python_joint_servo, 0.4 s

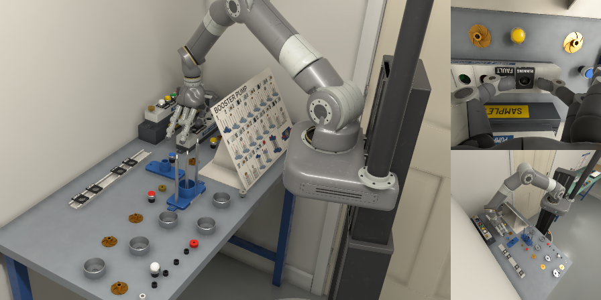R joints 34 56 -8 83 -5 56 -132, 522 -383 922, -8 8 -99, 33 94 5, 36, tips 0 -31 158, 30 120 161, 0 29 161, -30 121 160. Torso joints 892. Base. Camera 139 1292 1903, 13 -84 -53, -98 -19 6
arm.servo_j([0.600, 0.971, -0.142, 1.454, -0.088, 0.980, -2.311])
arm.gripper.move(0.036)
arm.move_thumb(0.000, -0.031, 0.158)
arm.move_index(0.030, 0.120, 0.161)
arm.move_middle(0.000, 0.029, 0.161)
arm.move_ring(-0.030, 0.121, 0.160)
torso.move(0.892)
base.move(0.000, 0.000, 0.000)

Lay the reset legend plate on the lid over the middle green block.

arm.servo_j([0.600, 0.967, -0.143, 1.454, -0.089, 0.983, -2.312])
arm.move_index(0.030, 0.124, 0.157)
arm.move_middle(0.000, 0.028, 0.160)
arm.move_ring(-0.030, 0.124, 0.158)
